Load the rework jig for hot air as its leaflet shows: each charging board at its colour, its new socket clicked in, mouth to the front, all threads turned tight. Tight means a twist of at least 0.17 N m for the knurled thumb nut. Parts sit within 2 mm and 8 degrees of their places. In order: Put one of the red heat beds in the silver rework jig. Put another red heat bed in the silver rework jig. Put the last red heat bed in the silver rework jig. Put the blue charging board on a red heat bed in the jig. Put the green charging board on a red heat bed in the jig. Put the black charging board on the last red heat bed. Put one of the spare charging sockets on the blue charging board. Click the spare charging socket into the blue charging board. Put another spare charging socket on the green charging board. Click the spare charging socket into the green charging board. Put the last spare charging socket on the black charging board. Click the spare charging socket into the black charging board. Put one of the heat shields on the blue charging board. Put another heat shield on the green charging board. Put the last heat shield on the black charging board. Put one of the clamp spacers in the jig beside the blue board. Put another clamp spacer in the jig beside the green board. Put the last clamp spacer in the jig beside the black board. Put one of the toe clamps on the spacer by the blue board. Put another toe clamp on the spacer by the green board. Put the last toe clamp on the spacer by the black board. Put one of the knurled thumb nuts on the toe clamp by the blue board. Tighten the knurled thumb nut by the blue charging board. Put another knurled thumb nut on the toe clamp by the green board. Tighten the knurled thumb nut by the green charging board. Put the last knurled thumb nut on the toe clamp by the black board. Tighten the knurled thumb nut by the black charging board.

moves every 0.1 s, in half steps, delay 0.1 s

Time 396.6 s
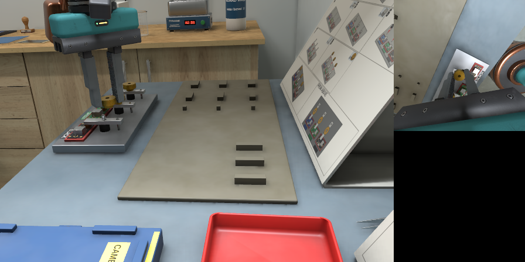C523 R466542380501600500417501444024

R480502518500392500500
R485510512500416500500
R491516506500450500500
R496516502500476500500
R499510502
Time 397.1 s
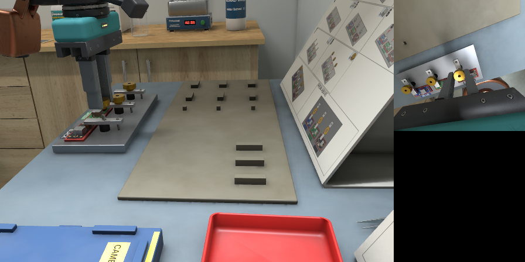C523 R462544383500600500478500402024

hold
hold
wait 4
R497498501498498499500
R497500498
R497504498
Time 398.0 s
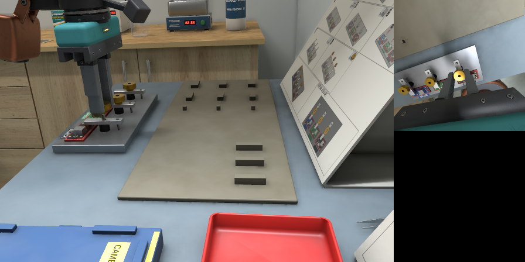C523 R462545383500600500480500402024

R498508499500500500500
R497510501
R497510501
hold
hold
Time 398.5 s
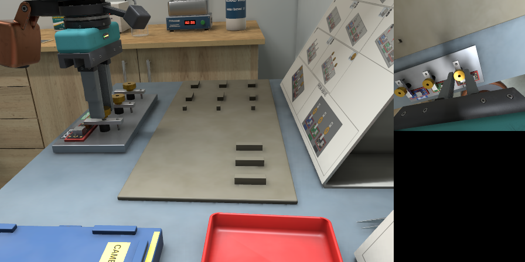C523 R462547383501600500480500402024

R497500501500544500500
R497500501500590500500
R497500501500628500504
R497500501502638501500
R498500499502638501500
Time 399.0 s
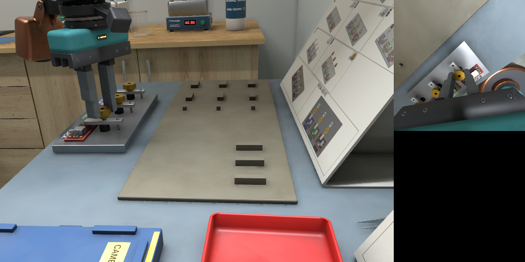C523 R462547383500600499435500424024

R498500499502638501500
R498500499500640500500
R497500501500640500500
R497500501500640500500
R497500501500638500500
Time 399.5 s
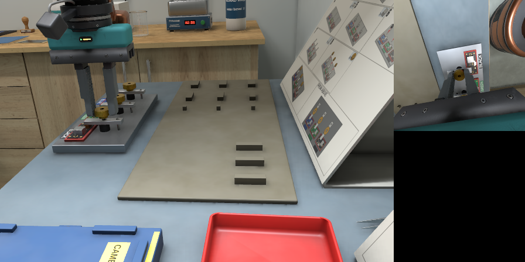C523 R462547383500600500401500515024

R497500501500640500500
R497500501500640500500
R497500501500640500500
R497500501500638500500
R497500501500638500500
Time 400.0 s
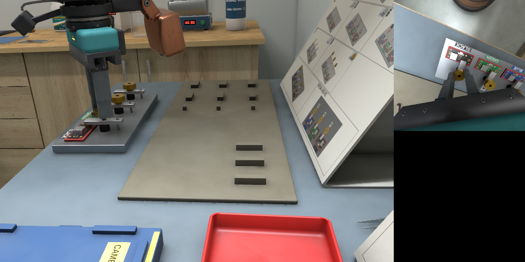C523 R462547383500600501461499592024

R497500501500640500500
R497500501500640500500
R497500501500640500500
R497500501500640500500
R497500501500640500500
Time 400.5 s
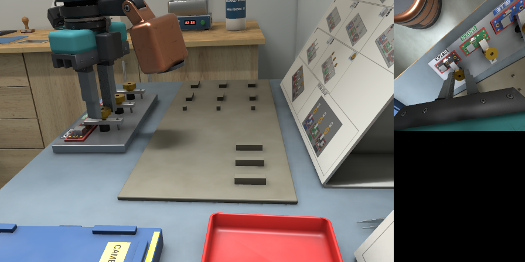C523 R462547383500600501558499582024

R497500501502638501500
R497498501502638501500
R497498501502638501500
R497498501499640502500
R497498501501640503500
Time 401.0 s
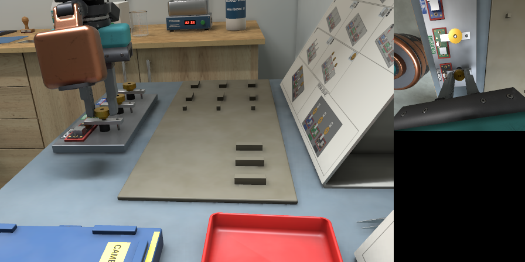C523 R462547383501600501600499494024

R497498501502638501500
R497498501502638501500
R497498501502638501500
R497498501502618501500
R497498501502574501500
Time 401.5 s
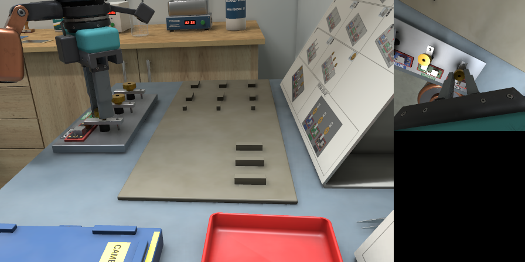C523 R462548383501600500555499417024

R497498501502532501510
R497498501502508501506
hold
hold
R500498500
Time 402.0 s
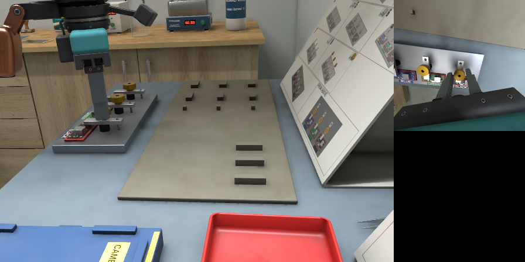C523 R462548383501600500525500403030

hold
hold
hold
R497498501500456500500
R497498501500410500500
R497498501500372500500
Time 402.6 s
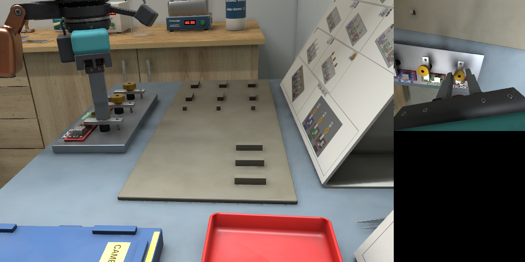C523 R462548383500600500529500404030

R497498501498364499500
R497498501498362499500
R497498501498362499500
R499498502500362500500
R500498500500362500500
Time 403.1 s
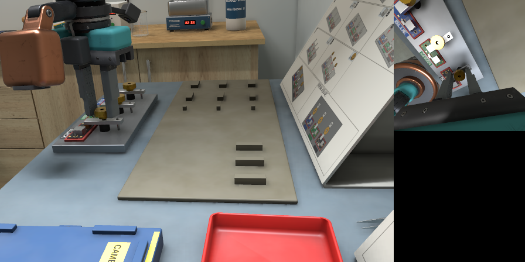C523 R462548383500600500592500461030

R498498499501362498500
R498498499501362498500
R497496501501362498500
R497496501499362497500
R497498501499362497500
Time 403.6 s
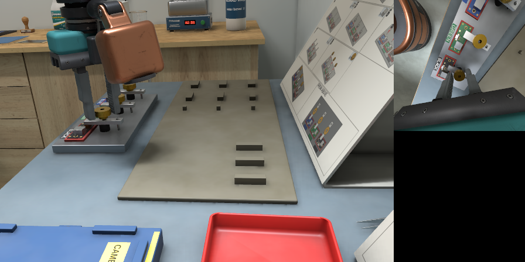C523 R462548383500600501575500566030

R497498501499362497500
R497498501500362500500
R500498500500362500500
R498498499500362500500
R498498499500362500500
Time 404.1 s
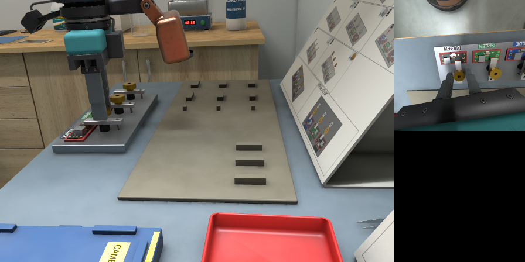C523 R462548383500600500483500599030

R497498501500362500500
R499498502500362500500
R499498502500362500500
R498498499500362500500
R498498499500364500500
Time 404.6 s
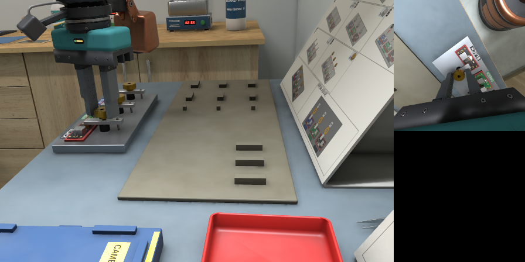C523 R462548384500600500407500537030

R498498499500364500500
R499498502500362500500
R499498502500362500500
R499498502499362502500
R498498499499362502500
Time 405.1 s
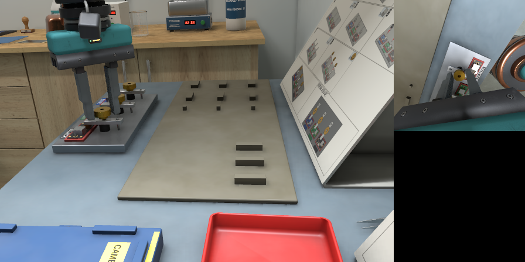C523 R462548383501600500419501441030

R498498499499382502495
R498498499500426500500
R499496502500468500495
hold
R499498502500500500495
